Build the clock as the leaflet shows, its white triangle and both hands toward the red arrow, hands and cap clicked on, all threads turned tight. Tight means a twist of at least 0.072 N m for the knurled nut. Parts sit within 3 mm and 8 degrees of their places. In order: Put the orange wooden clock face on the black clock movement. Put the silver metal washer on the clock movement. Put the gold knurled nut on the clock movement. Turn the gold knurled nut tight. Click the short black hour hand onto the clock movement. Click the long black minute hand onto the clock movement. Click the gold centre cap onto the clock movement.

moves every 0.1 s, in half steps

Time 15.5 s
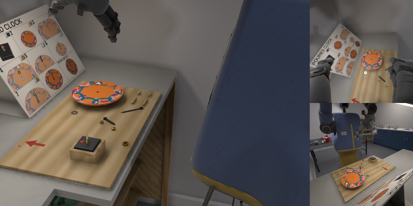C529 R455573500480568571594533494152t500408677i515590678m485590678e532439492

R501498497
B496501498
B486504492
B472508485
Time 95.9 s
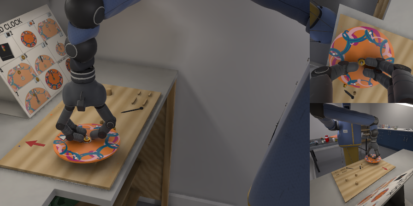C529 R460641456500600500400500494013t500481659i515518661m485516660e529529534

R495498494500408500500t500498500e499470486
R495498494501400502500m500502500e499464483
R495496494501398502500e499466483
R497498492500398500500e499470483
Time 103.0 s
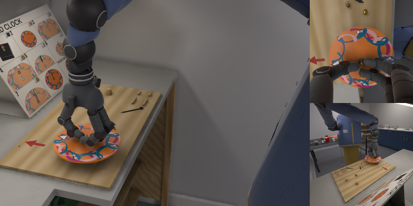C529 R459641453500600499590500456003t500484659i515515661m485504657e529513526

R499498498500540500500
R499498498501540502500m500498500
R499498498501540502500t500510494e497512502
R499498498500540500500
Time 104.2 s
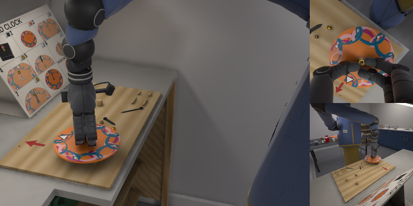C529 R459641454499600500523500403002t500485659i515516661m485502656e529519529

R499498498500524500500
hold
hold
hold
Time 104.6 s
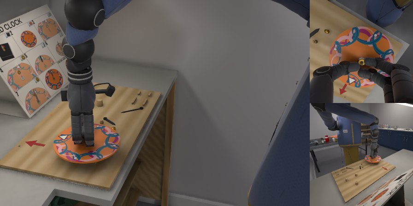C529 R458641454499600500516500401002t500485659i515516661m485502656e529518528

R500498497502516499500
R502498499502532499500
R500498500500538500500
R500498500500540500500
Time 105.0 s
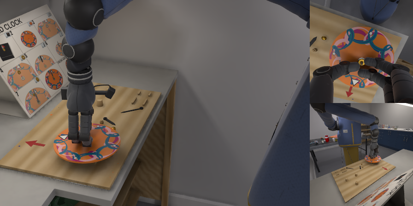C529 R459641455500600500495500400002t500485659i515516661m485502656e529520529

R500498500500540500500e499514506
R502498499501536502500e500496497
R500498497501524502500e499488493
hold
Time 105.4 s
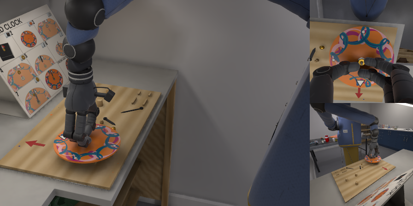C529 R459641455499600500473500404002t500485659i515516661m485502656e529519529

hold
hold
Rt500505497i500493497
R500496497t500500499i500499500
Rt500498500i500502500m500502500
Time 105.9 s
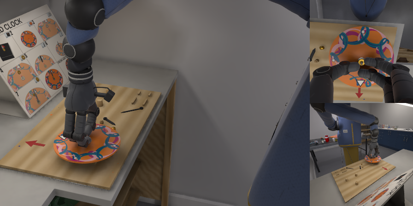C529 R459641455499600500473500404002t500484659i515515661m485502656e529519529

Rt500497500i500503500m500503500
Rt500496500i500505500m500505500
Rm500511502
Ri500500499m500511502
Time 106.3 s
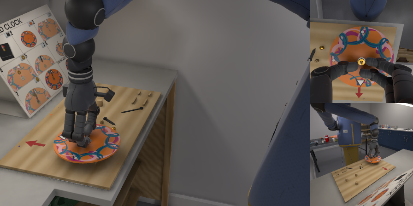C529 R459641455499600500473500404010t500480659i515519661m485507657e529519529

Rt500500499m500509503
R500496497t500499499i500500499m500508502
R500480497
R503464500500496500500
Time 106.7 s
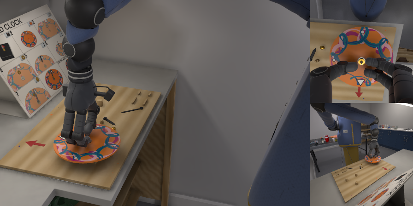C529 R458640455499600500473500404017t500480658i515519660m485518660e529518529

R506446508502480509500
R509440518504462518500
R512450526507450528500e559450543
R516468531509446534500e566460552
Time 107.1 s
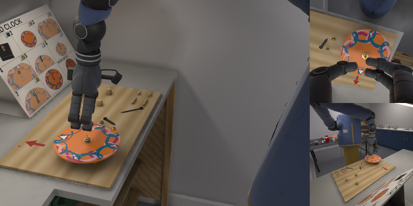C529 R460629458487599501497501400018t500479658i515520660m485519660e538509535

R517484532514442535500
R515492532517440532500
R513498530521438524500
R516502533526438518500
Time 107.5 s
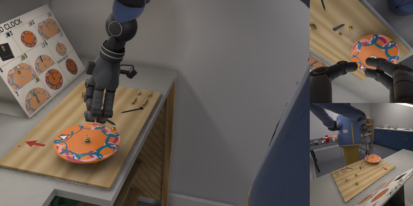C529 R462627466465594502538516409018t500479658i515520660m485519660e549504544

R514506535527438509500e532486521
R513510536530436502500
R513512536529436498500
R513516536529436495500
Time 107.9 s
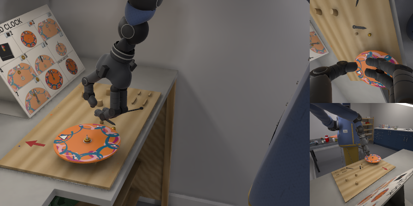C529 R465629474461592504573534440018t500479658i515520660m485519660e555501547

R513516536529436495500e520490510
R513518536529436495500
R511518534527436489500
R511520534524438482500
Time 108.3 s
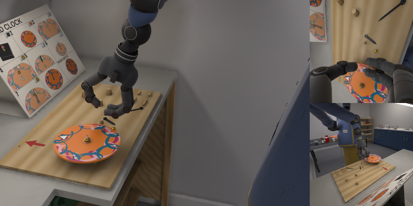C529 R468633482463593505592537487018t500479658i515520660m485519660e559499549

R509522534519438475500e498494494
R507522532515438471500
R507522532510440467500
R508522529506442465500
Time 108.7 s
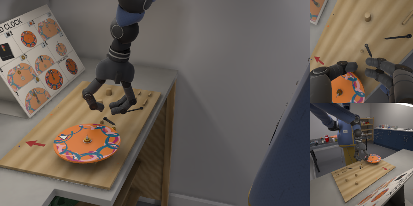C529 R470639489481598503593517533018t500479658i515520660m485520660e557498547

R505520526501448469500
R506520524499454476500
R505518519499460486500e482500484
R505518516501468492500e486500488
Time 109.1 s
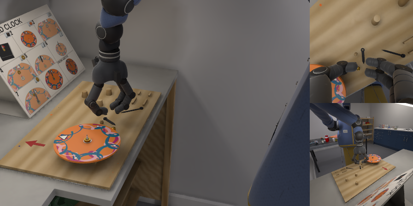C529 R472644495499600499578502563018t500479658i515520660m485520660e552498543

R503516508500480497500e491506495
R502514503502490499500e494512502
R500506500501496502500e497510502
R499500498500498500500
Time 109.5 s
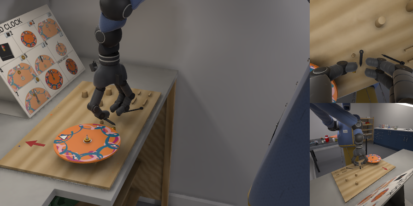C529 R472647496500600499571500571018t500479658i515520660m485520660e551499542

hold
R500500497
hold
hold
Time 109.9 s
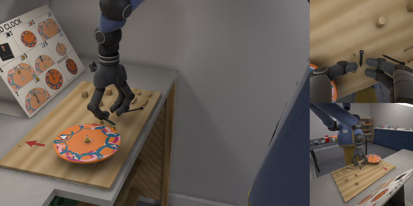C529 R472647496501600499571500571018t500479658i515520660m485520660e551499542

hold
R500508497501502502500t500502500i500499500
R500520497t500504499i500497499m500498499
R500526497t500501500i500499500m500499500
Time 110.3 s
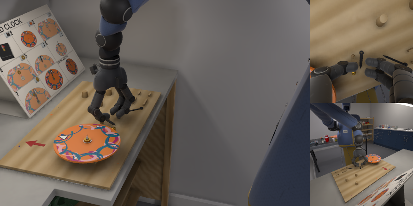C529 R472650496500600499571500570015t500482658i515518660m485519659e550500542

R499526498503500500500t500502499i500498499m500498499
R500520497t500503499i500498499m500498500
R502512496t500502501i500497500m500498501
Rt500503501i500496501m500496501
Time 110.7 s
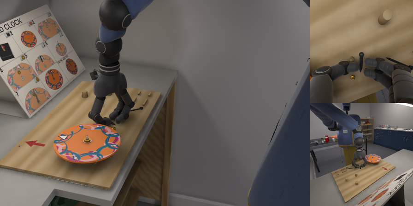C529 R472654496500600500571500570010t500484658i515516659m485517659e548503542

Rt500503501i500496501m500496501
R499500498500498500500t500503500i500495500m500495500
Rt500503500i500495500m500495500
Rt500503500i500495500m500495500
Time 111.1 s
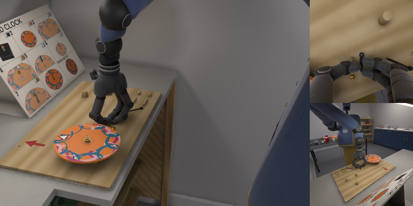C529 R472654496500600500571500571002t500487658i515511660m485512660e548503542

Rt500499500i500500501m500499500
Rt500500499i500499499
Rt500502498i500498498m500498498
Rt500503498
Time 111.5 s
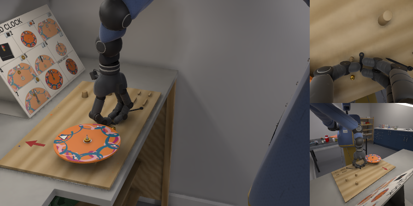C529 R472654496500600500571500571002t500486658i515511660m485511660e548503542

Ri500497499
R501496494
R499484493500502500500
R498468491500510503500
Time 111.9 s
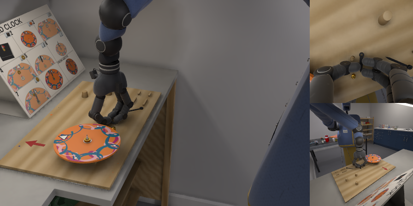C529 R472652496500600500571500570002t500486658i515511660m485511659e548503542

R496456485501526512500
R494452476503540523500e528482516
R491458469502550532500e530490522
R490462465498556537500e528496523
